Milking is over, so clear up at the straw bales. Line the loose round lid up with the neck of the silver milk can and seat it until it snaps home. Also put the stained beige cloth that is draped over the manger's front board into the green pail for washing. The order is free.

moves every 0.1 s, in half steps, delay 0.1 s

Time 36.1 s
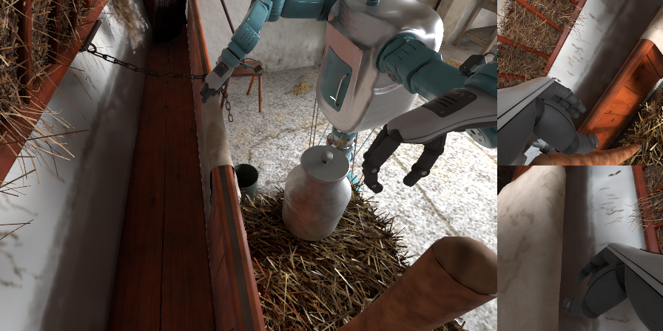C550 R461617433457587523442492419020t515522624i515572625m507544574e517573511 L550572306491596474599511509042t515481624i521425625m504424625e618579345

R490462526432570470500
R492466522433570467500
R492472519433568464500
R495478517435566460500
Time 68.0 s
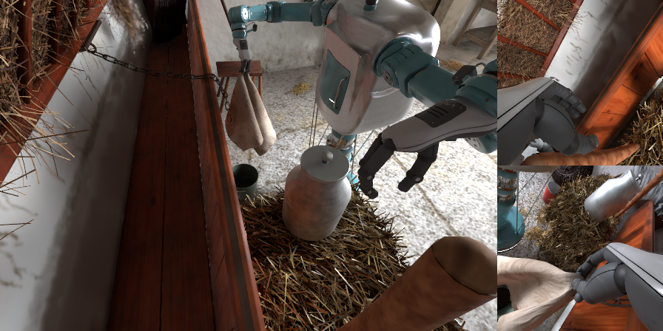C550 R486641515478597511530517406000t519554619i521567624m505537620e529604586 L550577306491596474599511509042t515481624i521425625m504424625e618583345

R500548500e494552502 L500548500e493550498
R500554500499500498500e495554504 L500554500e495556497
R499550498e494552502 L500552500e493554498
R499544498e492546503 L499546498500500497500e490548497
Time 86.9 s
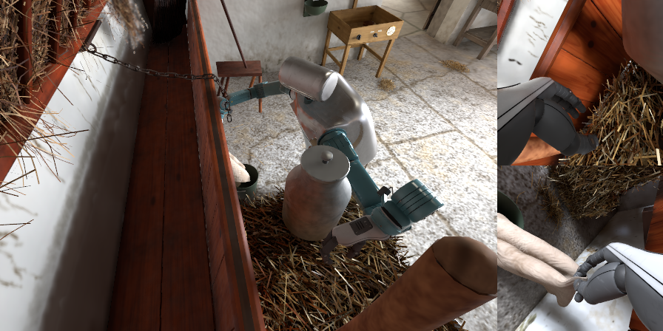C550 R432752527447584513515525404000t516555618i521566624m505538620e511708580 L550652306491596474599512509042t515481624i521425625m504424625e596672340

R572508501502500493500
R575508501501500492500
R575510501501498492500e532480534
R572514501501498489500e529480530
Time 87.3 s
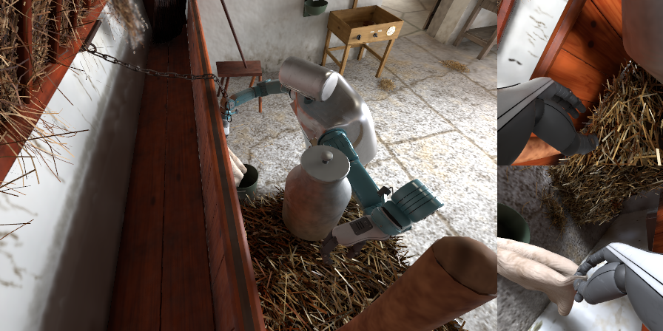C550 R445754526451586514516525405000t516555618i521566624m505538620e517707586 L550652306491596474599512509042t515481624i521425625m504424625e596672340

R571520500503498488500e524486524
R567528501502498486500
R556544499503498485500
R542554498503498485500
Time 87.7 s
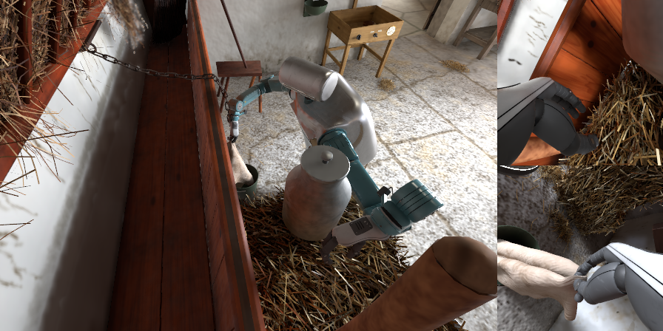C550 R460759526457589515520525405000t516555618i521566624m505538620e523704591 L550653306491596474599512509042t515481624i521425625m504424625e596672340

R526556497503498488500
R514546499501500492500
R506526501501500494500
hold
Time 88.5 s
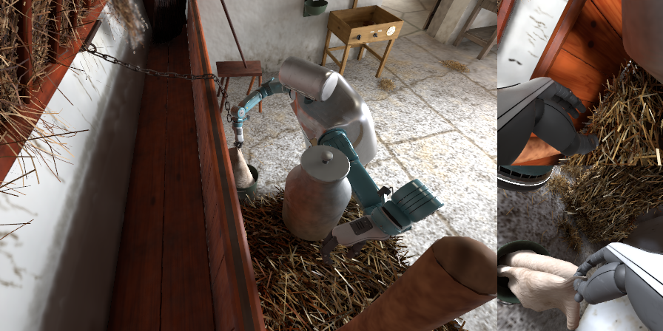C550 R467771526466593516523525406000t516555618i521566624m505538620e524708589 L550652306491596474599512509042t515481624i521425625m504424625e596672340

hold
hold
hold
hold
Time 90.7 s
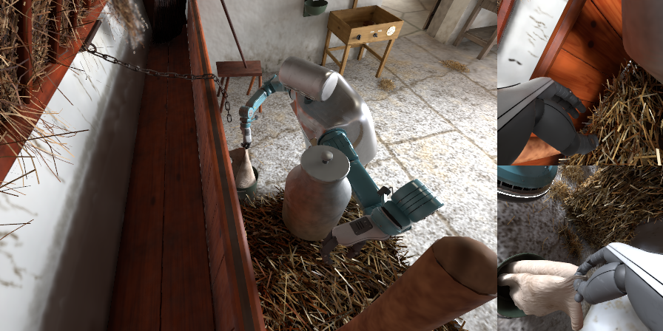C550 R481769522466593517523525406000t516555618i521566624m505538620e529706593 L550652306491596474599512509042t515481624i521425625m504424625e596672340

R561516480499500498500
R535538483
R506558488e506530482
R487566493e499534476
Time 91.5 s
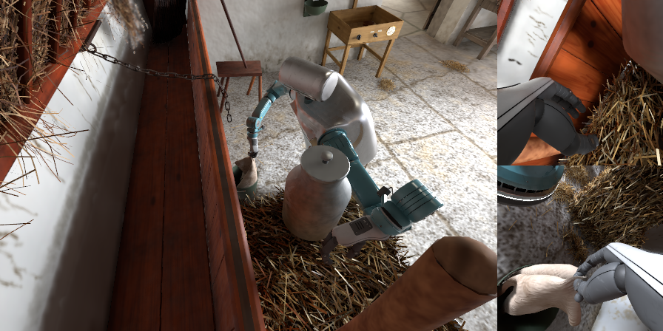C550 R489786517467593516523525406000t516555618i521566624m505538620e533715588 L550652306491596474599512509042t515481624i521425625m504424625e597672340

R497508500501500502500e500504497
hold
hold
hold
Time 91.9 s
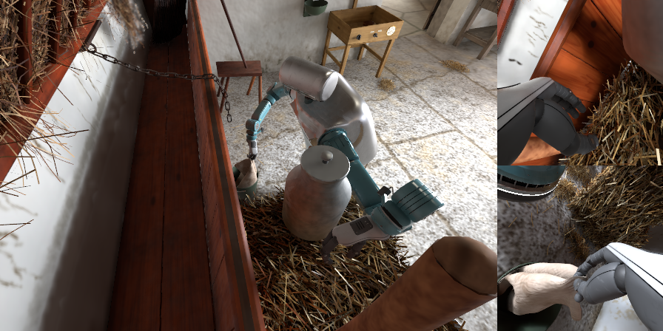C550 R488789516466593517523525406000t516555618i521566624m505538620e533717587 L550652306491596474599512509042t515481624i521425625m504424625e597672340

hold
hold
hold
hold
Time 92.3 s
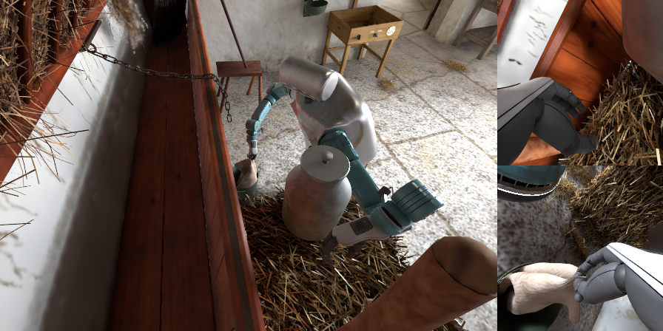C550 R488789516466593517523525406000t516555618i521566624m505538620e533717587 L550652306491596474599512509042t515481624i521425625m504424625e597672340

hold
hold
hold
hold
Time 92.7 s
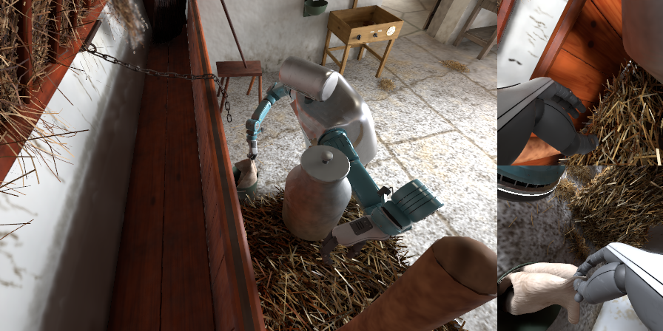C550 R488789516466593517523525406000t516555618i521566624m505538620e533717587 L550652306491596474599512509042t515481624i521425625m504424625e597672340

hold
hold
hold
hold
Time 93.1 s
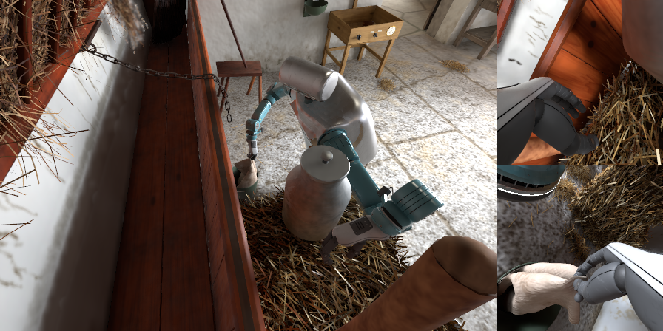C550 R488789516466593517523525406000t516555618i521566624m505538620e533717587 L550652306491596474599512509042t515481624i521425625m504424625e597672340

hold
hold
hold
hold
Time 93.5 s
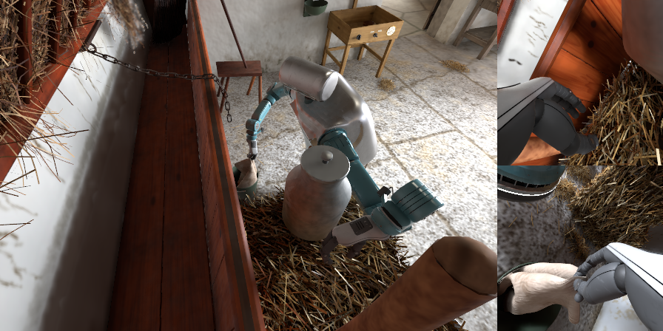C550 R488789516466593517523525406000t516555618i521566624m505538620e533717587 L550652306491596474599512509042t515481624i521425625m504424625e597672340

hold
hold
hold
R490516503
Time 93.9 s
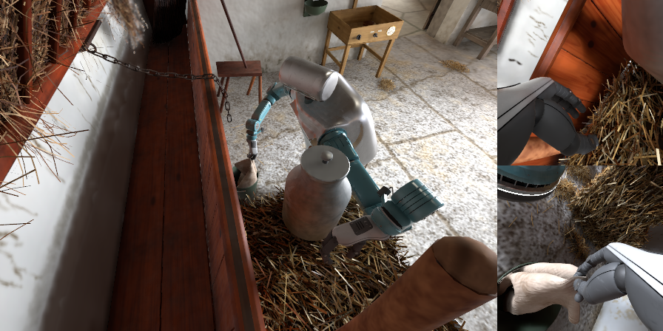C550 R488789516466593517523525406000t516555618i521566624m505538620e533717587 L550652306491596474599512509042t515481624i521425625m504424625e597672340

R479536506
R473552508
R473560511
R473566511
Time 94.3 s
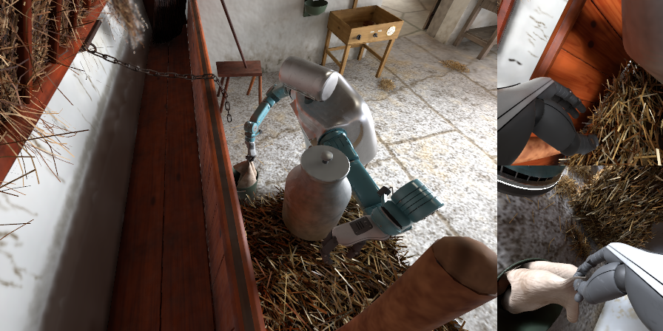C550 R484796517466593517523525406000t516555618i521566624m505538620e532719584 L550652306491596474599512509042t515481624i521425625m504424625e597672340

R476568509
R482570507
R489570506
R494572502e494524467
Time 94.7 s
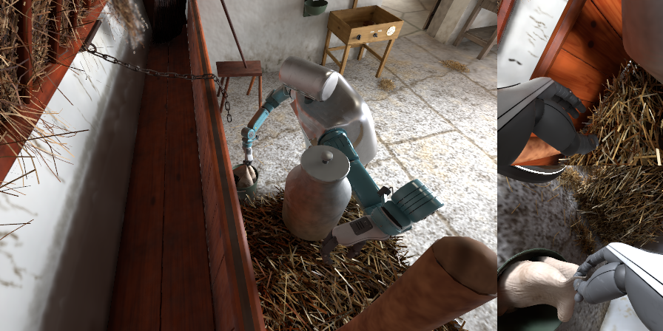C550 R479810520466593517523525406000t516555618i521566624m505538620e531725578 L550652306491596474599512509042t515481624i521425625m504424625e597672340

R494572499500500503500e493524462
R496572498501500504500
R499572498502502503500
R498572497504502505500
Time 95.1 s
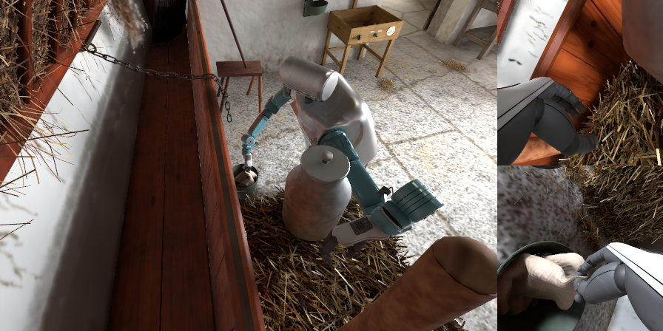C550 R478825520465592517523526406000t516555618i521566624m505538620e529730570 L550652306491596474599512509042t515481624i521425625m504424625e597672340

R492568496504502505500
R493558498504500505500
R496546498502500503500
R497526500t502509495i499490497
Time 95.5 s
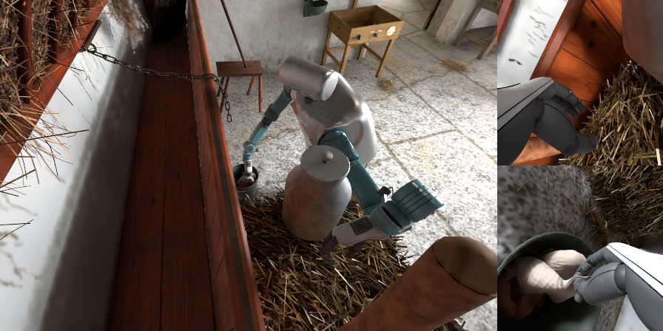C550 R477839519463591519521528406000t516555618i521566624m505538620e528736558 L550652306491596474599512509042t515481624i521425625m504424625e597672340

Rt501502499i499495498m500502501
Rt500496502i500499500m500504503
hold
hold
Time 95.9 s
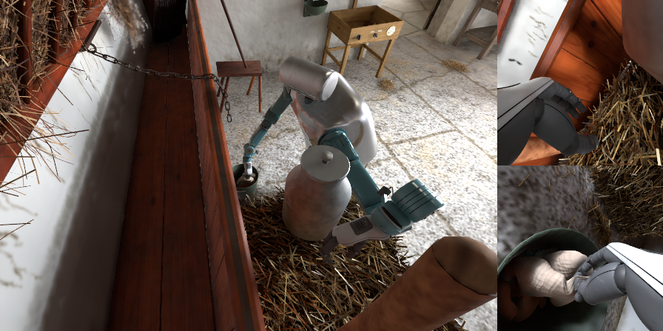C550 R476842519462590519521529407000t516554618i521567624m505539621e527737554 L550652306491596474599512509042t515481624i521425625m504424625e597672340

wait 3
Rt499496502m500504501
Rt498488504m500511502
Rt498478505i500499501m499521504
Rt498477504m499523503
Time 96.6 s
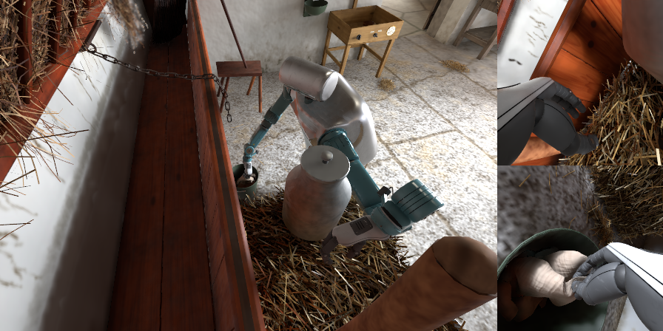C550 R476842519462590520521529407000t517548621i521566624m505545623e527737554 L550652306491596474599512509042t515481624i521425625m504424625e597672340

Rt498480503m499518502
Rm499513500
Rm500509500
Rt500499500m500507500
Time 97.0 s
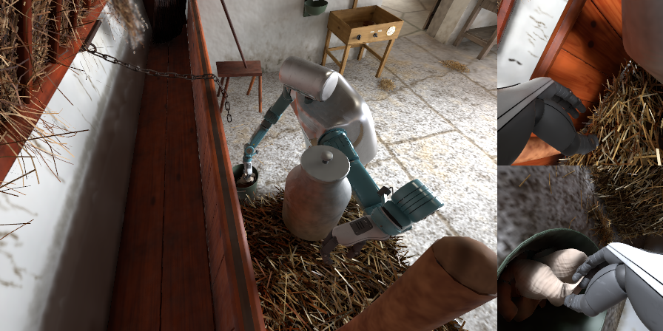C550 R476842519462590520521529407026t515526625i521567625m504567625e527737554 L550652306491596474599512509042t515481624i521425625m504424625e597672340

R500488500t500497500i499504500m500508500
R501464502t500492500i499511500m500513499
R502434503499500498500t500490500i499515500m500514499
R504408505498500497500i500509500m500507500
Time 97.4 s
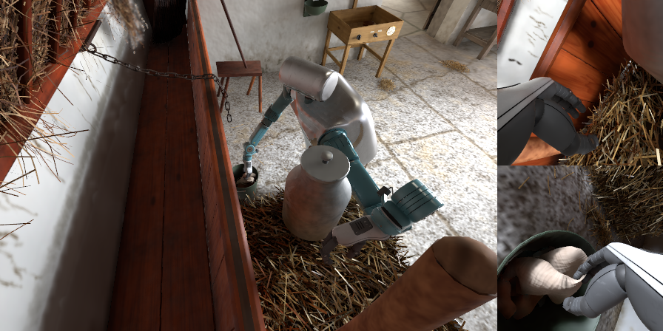C550 R477837519462590520521529407040t515521625i521574626m504579625e528736558 L550652306491596474599512509042t515481624i521425625m504424625e597672340

R505392506498500497500i501503500m500498501
R510386510m501494501
R513386513m501494501e509446575
R515388516499500498500i500499500m500497500e505442570
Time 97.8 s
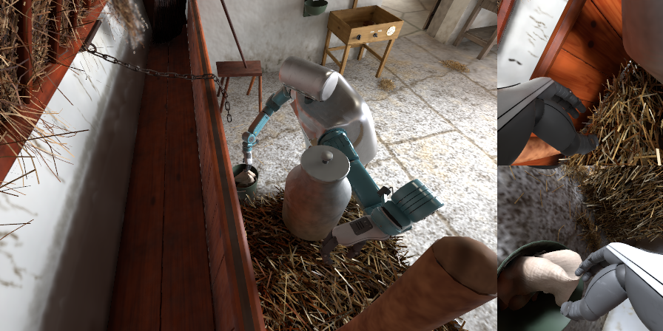C550 R478815521463591519521528406049t515516624i521580626m504579625e531728574 L550652306491596474599512509042t515481624i521425625m504424625e597672340

R517404515m500499500e505446557
R516428513m500501500
R509456508m500501500
R504482505
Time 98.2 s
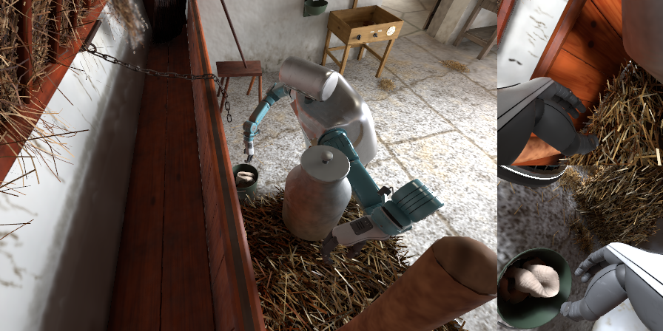C550 R482797524464591518521527406048t515515624i521579626m504578625e532717586 L550652306491596474599512509042t515481624i521425625m504424625e597672340

R500496500
hold
hold
hold
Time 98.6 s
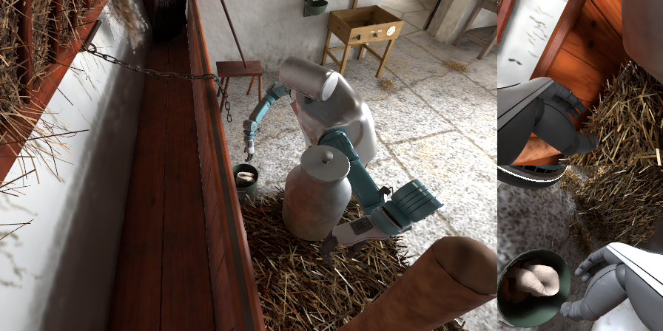C550 R482796524464591518521527406048t515515624i521579626m504578625e532716588 L550652306491596474599512509042t515481624i521425625m504424625e597672340

hold
hold
hold
hold
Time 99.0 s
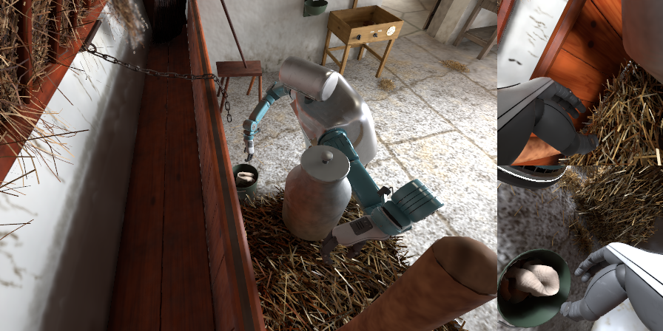C550 R482796524464591518521527406048t515515624i521579626m504578625e532716588 L550652306491596474599512509042t515481624i521425625m504424625e597672340

hold
hold
hold
hold
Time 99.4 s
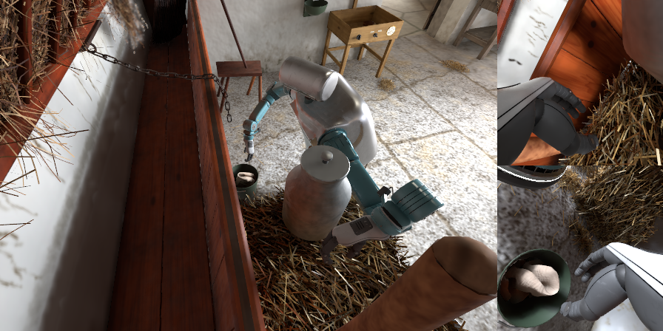C550 R482796524464591518521527406048t515515624i521579626m504578625e532716588 L550652306491596474599512509042t515481624i521425625m504424625e597672340

done
